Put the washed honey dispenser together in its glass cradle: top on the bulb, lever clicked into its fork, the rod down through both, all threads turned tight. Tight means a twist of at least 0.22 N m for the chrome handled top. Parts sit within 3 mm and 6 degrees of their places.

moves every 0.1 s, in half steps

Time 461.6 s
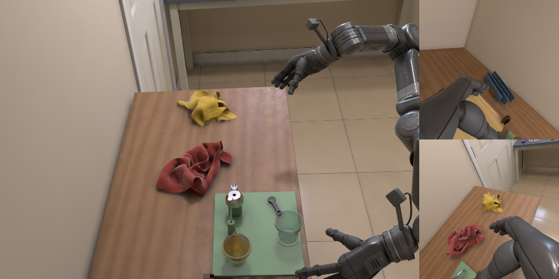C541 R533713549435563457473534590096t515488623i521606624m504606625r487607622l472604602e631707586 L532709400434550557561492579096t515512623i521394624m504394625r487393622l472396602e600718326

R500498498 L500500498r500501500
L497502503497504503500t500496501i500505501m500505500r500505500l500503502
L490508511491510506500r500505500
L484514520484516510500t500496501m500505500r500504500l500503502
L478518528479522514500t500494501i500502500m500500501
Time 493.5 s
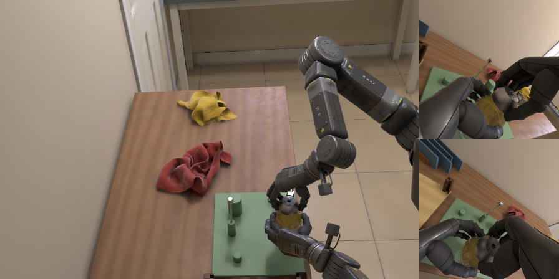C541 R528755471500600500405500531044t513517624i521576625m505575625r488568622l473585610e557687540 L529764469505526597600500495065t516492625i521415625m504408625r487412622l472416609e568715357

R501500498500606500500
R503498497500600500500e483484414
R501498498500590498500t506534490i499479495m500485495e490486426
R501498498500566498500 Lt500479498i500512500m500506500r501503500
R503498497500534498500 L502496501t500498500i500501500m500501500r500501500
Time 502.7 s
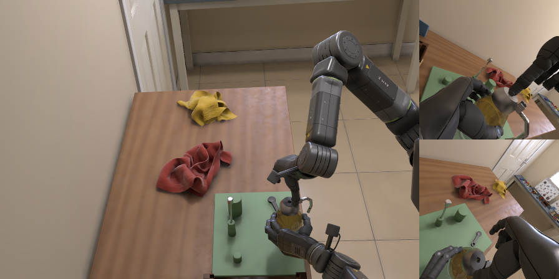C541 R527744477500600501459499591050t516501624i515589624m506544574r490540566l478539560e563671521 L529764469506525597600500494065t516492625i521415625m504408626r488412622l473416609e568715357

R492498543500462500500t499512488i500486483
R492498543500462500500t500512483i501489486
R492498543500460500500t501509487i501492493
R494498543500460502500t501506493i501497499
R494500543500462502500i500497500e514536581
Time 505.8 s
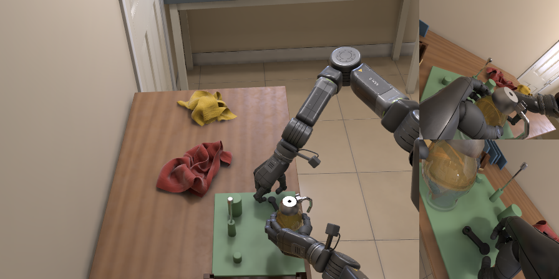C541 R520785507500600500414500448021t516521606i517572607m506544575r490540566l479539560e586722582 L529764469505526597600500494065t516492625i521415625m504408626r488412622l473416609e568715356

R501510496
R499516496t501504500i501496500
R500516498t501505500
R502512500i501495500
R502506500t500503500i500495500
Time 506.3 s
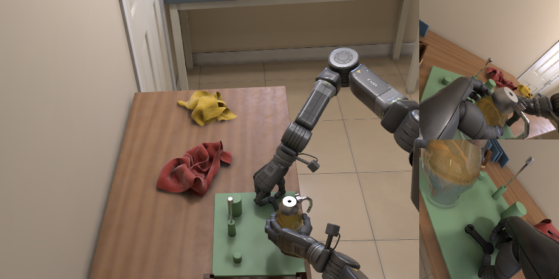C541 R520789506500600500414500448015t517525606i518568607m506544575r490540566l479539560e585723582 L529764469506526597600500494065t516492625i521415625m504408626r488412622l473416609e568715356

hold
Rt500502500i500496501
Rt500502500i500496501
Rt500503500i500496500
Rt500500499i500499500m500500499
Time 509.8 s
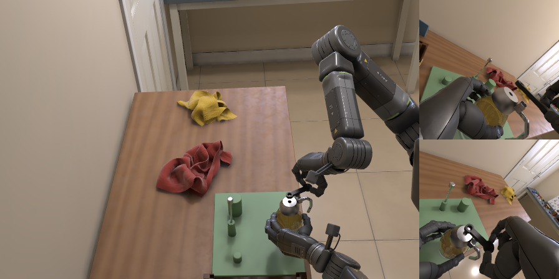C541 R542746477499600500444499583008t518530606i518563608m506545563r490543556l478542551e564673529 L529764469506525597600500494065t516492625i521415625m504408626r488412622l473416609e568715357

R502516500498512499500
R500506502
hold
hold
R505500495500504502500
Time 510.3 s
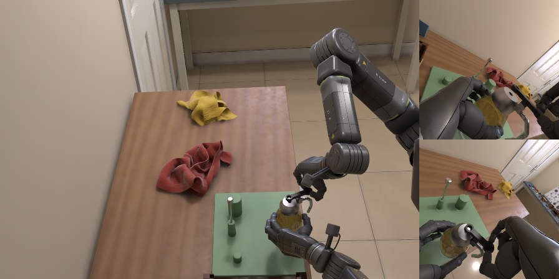C541 R542748476500600499449500586008t518530606i518563608m506545563r490543556l478542551e563673527 L529764469505525597600500494065t516492625i521415625m504408626r488412622l473416609e568715357

R508500492502508501500
R506502492
R503502497500502500500
R502502501
R501500504
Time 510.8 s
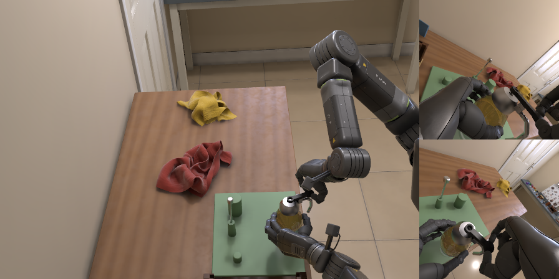C541 R543749475499600500452499588008t518530606i518563608m506545563r490543556l478542551e562673525 L529764469506525597600500494065t516492625i521415625m504408626r488412622l473416609e568715357

R501500504
R500500502
R502502500
R502502500
R502502500
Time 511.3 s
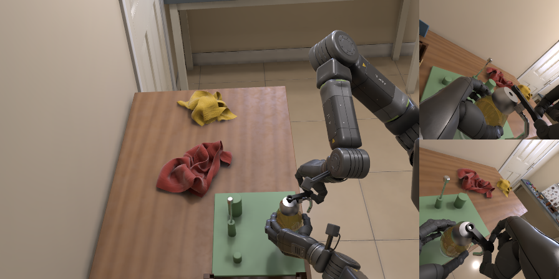C541 R543750476499600500452499588008t518530606i518563608m506545563r490543556l478542551e562674525 L529764469506525597600500494065t516492625i521415625m504408626r488412622l473416609e568715357

R502502500
hold
hold
hold
R502496501502498493500t500507497
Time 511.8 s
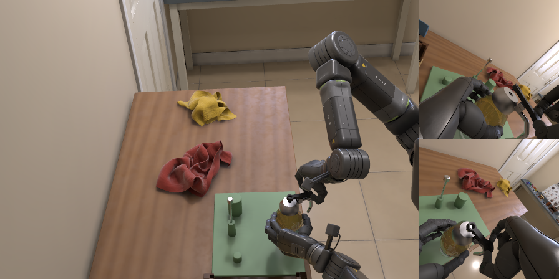C541 R543750476500600500452500588008t518530606i518563608m506545563r490543556l478542551e562674525 L529764469506525597600500494065t516492625i521415625m504408626r488412622l473416609e568715357

R500494502504498484500
R499492504505498480500e503496495
R499492504506496482500e512484491
R500492502505496486500e508488492
R502494501502498491500
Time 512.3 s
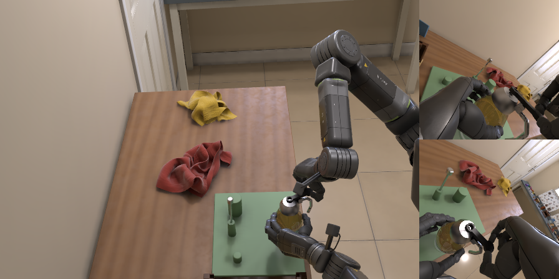C541 R543749476514599505449503586008t517530606i518563608m506545563r490543556l478542551e563672524 L529764469505525597600500494065t516492625i521415625m504408626r488412622l473416609e568715357

R502498501501500496500
R502502500
hold
R503500497
R503500497
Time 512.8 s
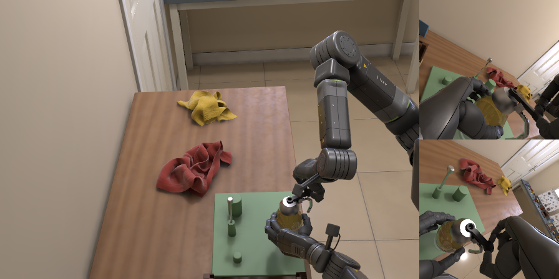C541 R543749476516599505450503586008t517530606i518563608m506545563r490543556l478542551e562673523 L529764469506525597600500494065t516492625i521415625m504408626r488412622l473416609e568715357

R503502497
hold
R502502501
R500502502
R500502502
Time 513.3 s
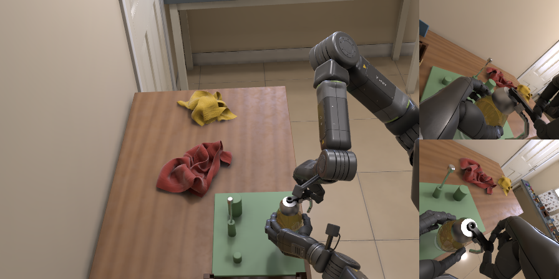C541 R543750476515599505450503586008t518530606i518563608m506545563r490543556l478542551e562673523 L529764469506525597600500494065t516492625i521415625m504408626r488412622l473416609e568715356

hold
hold
hold
R502500500t500503499i501494498
R502502500t500500499i500499500
Rt500499500i500501500
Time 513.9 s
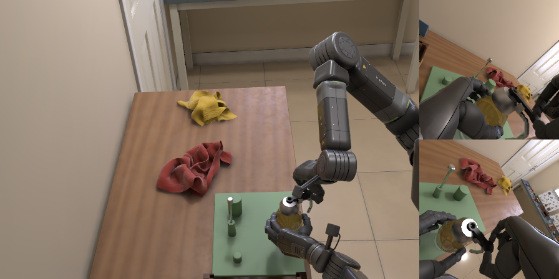C541 R543751476515599505450503586009t518530607i518563608m506545563r490543556l478542551e562673523 L529764469506525597600500494065t516492625i521415625m504408626r488412622l473416609e568715356

Rt500498500i500502500
Rt500498500i500502500
R502498501t500497500i500503500
R502490501t499493500i499507500m500499504r500499504l501498503
R502480500t499495500i499505500m500498507l500499503
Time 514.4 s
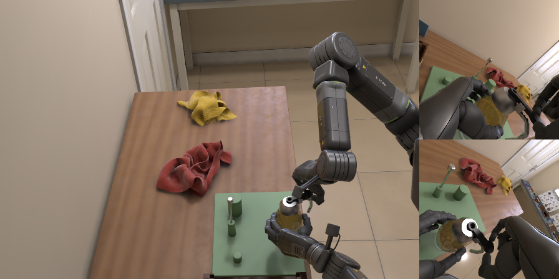C541 R543750476516599505450503586016t517525607i518568608m506544563r490543556l478542551e562673523 L529764469506525597600500494065t516492625i521415625m504408626r488412622l473416609e568715356

R502476500m500498507r500498507l500499503
R500478498499500502500t500504500i500496500m500500508r500498508l501498507
R493486498498500507500t500505500i500495500r500499506l501498506
R487490497496500509500i500495500
R484494496497500511500t501503500i501495500
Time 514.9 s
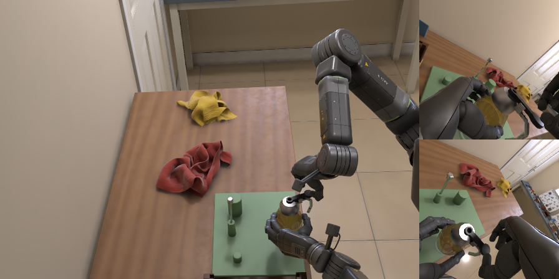C541 R541746476512599504449503586013t517526607i517566608m506543574r490540566l479539559e563672524 L529764469506525597600500494065t516492625i521415625m504408626r488412622l473416609e568715356

R482498494495500514500i501495500
R482500494496500516500t501502500i501495500
R486502495497500513500t500503500i500495500
R491502496498500509500t500503500i500495500
R493502498497500505500t500504500i501495500
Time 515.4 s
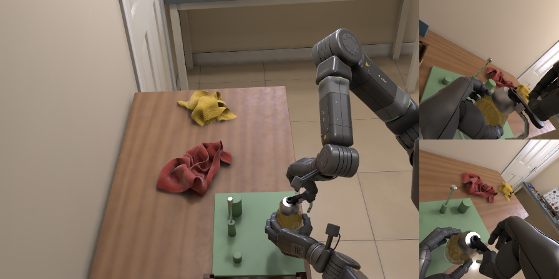C541 R536747474501600501449500586005t518531607i518559608m506543574r490540566l478539560e563672524 L529764469506525597600500494065t516492625i521415625m504408626r488412622l473416609e568715357

R498502500499500502500t500504500i501495500
Rt500504500i501495500
Rt500504500i500495500
hold
Rt500503499i500498499
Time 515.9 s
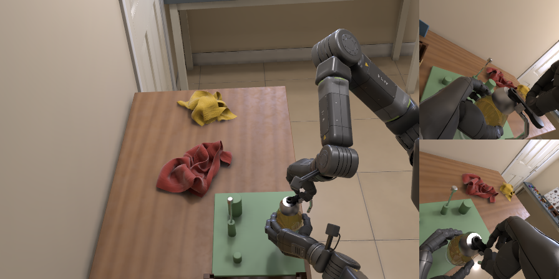C541 R536747474500600500449500586000t518536607i519552608m506543574r490540566l478539560e563672524 L529764469506525597600500494065t516492625i521415625m504408626r488412622l473416609e568715357

R502500500t500503499
R500504498t500503500
R500506498t500504500
R502508500t500504500
R502512501t500501499i500498499
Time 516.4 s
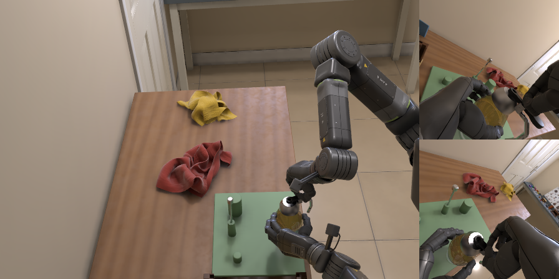C541 R535749474500600500449500586000t518540607i519552608m506543574r490540566l478539560e563672523 L529764469506525597600500494065t516492625i521415625m504408626r488412622l473416609e568715357

R502514501t500502498i500497498m500500498r500500498l500500498
R502518500t501505497i501494497m500500497r500500497l501500497
R502522500t501509496i501492496m500500497
R502522500i501491497m500500497r500500497l501501497
Ri501491497m500500497r500500497
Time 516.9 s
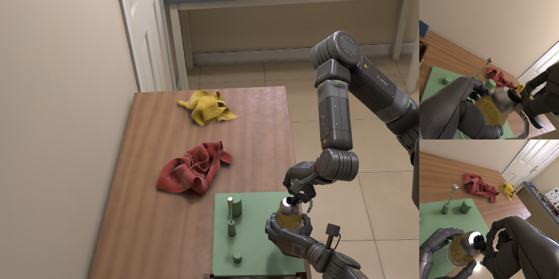C541 R535750474499600500450500586000t517541604i522550605m506543570r490540562l479540556e562673523 L529764469505526597600500495065t515492624i521415625m504408626r488412622l473416609e568715356

Rm500500497l501501498
Rm500500497r500500497l500500498
R505518503t502508497
R505504503t502504499i501498499m500500499r500500499
R505490503t501495501i499509501m500499503r500500503l500499503
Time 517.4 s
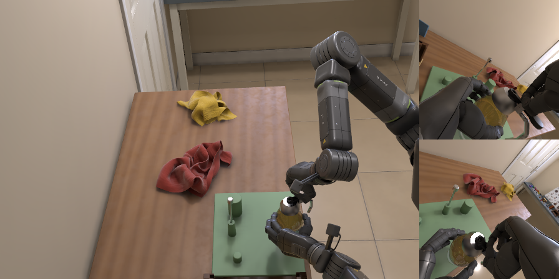C541 R535749474499600500449500586000t517540605i520550606m506543567r490540560l479540553e562673523 L529764469506525597600500494065t516492625i521415625m504408626r488412622l473416609e568715357

R507484504t501487503i498517502m500498504r500500504e511490503
R511480503t500487501i497517502m500500506
R517486504t500490501i498510501m500501505r500500502l500500502
R520492505r500500502
R522498507r500500502l501500502
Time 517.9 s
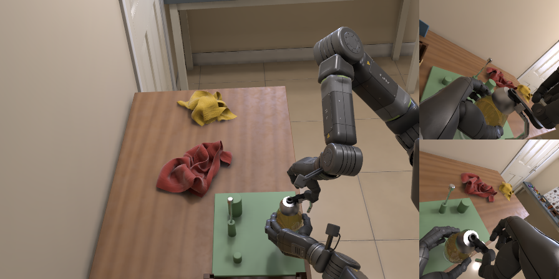C541 R539747475500600500449500586014t517526607i517568608m506543574r490540564l478539558e565671524 L529764469505525597600500494065t516492625i521415625m504408626r488412622l473416609e568715356

R525500508r500500502
R522504507l500500502
R517508504l500500501
R511512501
R504516501t500503500i500498500
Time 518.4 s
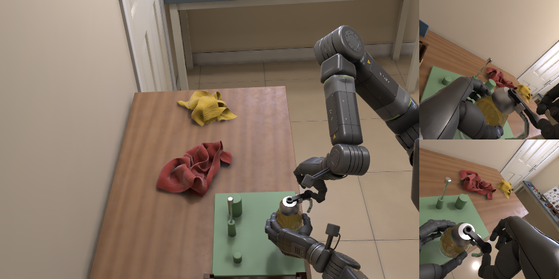C541 R543749476500600500449500586015t518526607i517568608m506543574r490540566l479539559e565671525 L529764469506525597600500494065t516492625i521415625m504408626r488412622l473416609e568715357

R500512500t500505500i501495500
R502508500i501495500
Ri501495500
Rt500498499i500499499
Rt500503498i500495497m500500498r500501498l500500499
Rt500508496i501491495m500500497r500500497l501500497
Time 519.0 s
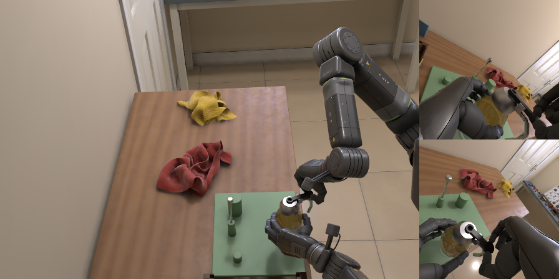C541 R542751476500600500449500586009t517529606i518563607m506543573r490540565l479539559e564671525 L529764469506525597600500494065t516492625i521415625m504408626r488412622l473416609e568715357

Rt501510496i502490495m500500497
Rt501511496i502488495m500500497r500500497l501501497
R502496500m500500497r500500497l501501497
R500494500m500500497r500500497
R502492500t501511495m500500497r500500497l500500498
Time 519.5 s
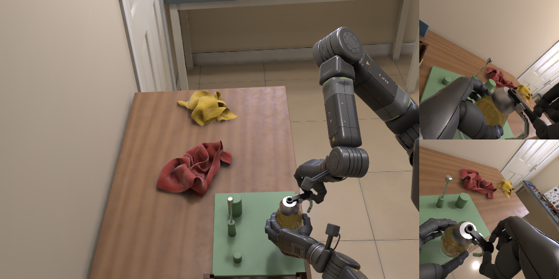C541 R542750476500600500449500586009t517529607i518563608m507543568r490540560l479540554e564671525 L529764469506525597600500494065t516492625i521415625m504408626r488412622l473416609e568715356

R502492501
R502492501m500500497r500501497l500500498
hold
Rm500500497l500501498
hold
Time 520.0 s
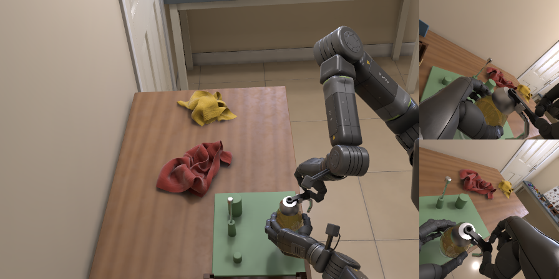C541 R542749476500600500449500586008t518530607i518562608m507543564r490541557l479540552e565671525 L529764469506525597600500494065t516492625i521415625m504408626r488412622l473416609e568715357

Rm500501498r499501499
R502496500
R502492500m500501499r500501499l500501500
hold
hold
Rt501506498i501495499r500501499 Lt502464493i498521497m501511498
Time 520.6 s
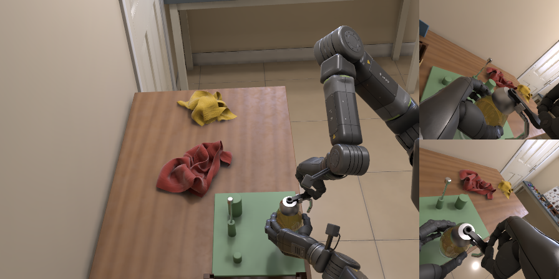C541 R542749476500600500449500586000t518539602i520552603m507545563r490542556l478542551e565671525 L529764469506525597600500494065t516492625i521415625m504408626r488412622l473416609e568715356

Rt499493504i499504505m500499509r500499507l501498506
Rt499497504i499501505m500499512r500498510l501497509
Rt499498503i499499503
Rt500502501l500500503
Rt500496500i499508500
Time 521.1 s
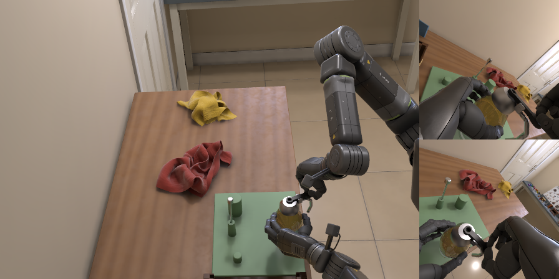C541 R542749476500600500449500586000t518537606i519552608m507543574r490540566l479539560e565671525 L529764469505525597600500494065t516492625i520415625m505409625r487412622l473416609e568715357

Rt500490501i498515500
Rt499486500i498517500
hold
hold
hold
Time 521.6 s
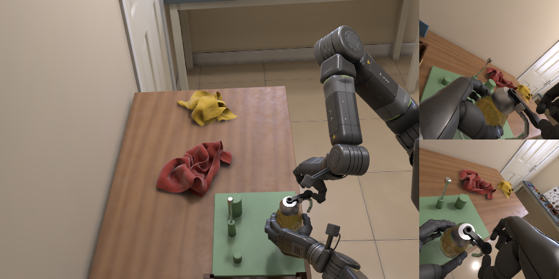C541 R542749476500600500449500586019t517523606i517571608m507544574r490540566l479539559e565671525 L529764469505525597600500494065t516492625i520415625m505409625r487412622l473416609e568715356

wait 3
R502496500
R502488500
R498468500
R486456503497498505500
R457466511491494513500
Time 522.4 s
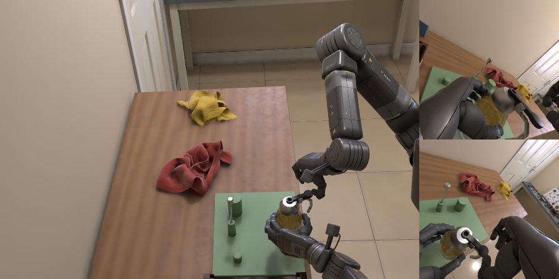C541 R541743476499600499449500586019t517523606i517571608m507544574r490540566l479539559e567670527 L529764469505525597600500494065t516492625i520415625m505409625r487412622l473416609e568715356

R428484518484488518500
R407498523481486523500
R399502525480486528500e497532556
R397504524480486528500e497536556
R398502521480484528500e497540554
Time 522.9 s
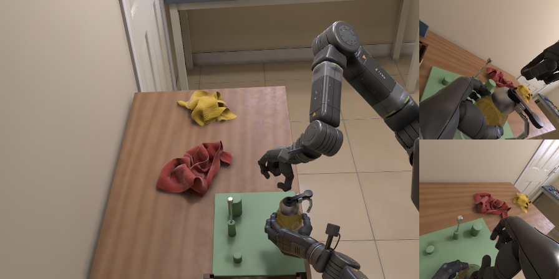C541 R516742481480596481439503579019t517523606i517571608m507544574r490540566l479539559e566677542 L529764469505525597600500494065t516492625i520415625m505409625r487412622l473416609e568715356

R396504522480484528500e494546551
R403510516480484528500e490548544
R419524497480486528500e479554530
R442534481483488523500e469558516
R465530476487492515500e472546505
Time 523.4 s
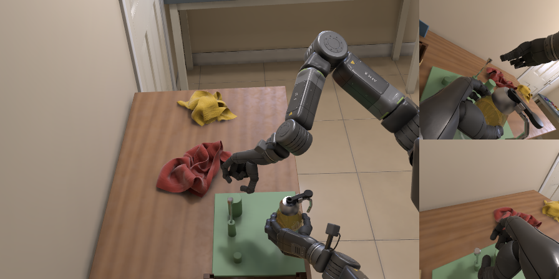C541 R493747481464585462428501570019t517523606i517571608m507544574r490540566l479539559e562690551 L529764469505526597600500494065t516492625i520415625m505409625r487412622l473416609e568715356

R483518480492496510500
R495508489
Lt500464494i500521498m499510500
hold
hold
hold
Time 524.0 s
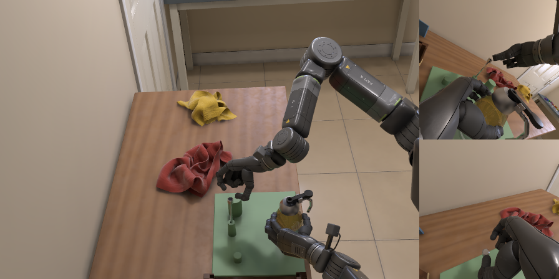C541 R490749479461582458427500569019t517523606i517571608m507544574r490540566l479539559e560693551 L529764469505525597600500494065t516492625i521415625m504409625r487412622l473416609e568715356

R499514494
R496526491t500502500i500497500
R496528491t501505500i501495500
R499520494
R501512498i500495500e492516502
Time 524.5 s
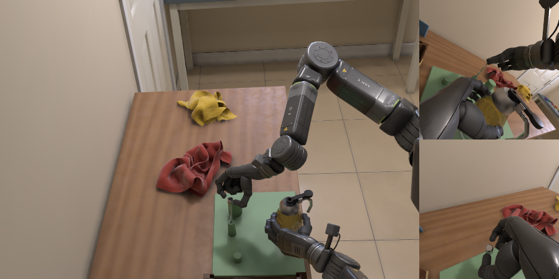C541 R489755477461582458427500569013t517526606i518567608m507544574r490540566l479539559e557696549 L529764469506525597600500494065t515492625i521415625m504409625r487412622l473416609e568715356

R502502500t500502500i500495500e495514503
Ri501495500e498504500
Rt500502500i501495500
Rt500503500i501495500 L502498500
Rt500504500i500495500
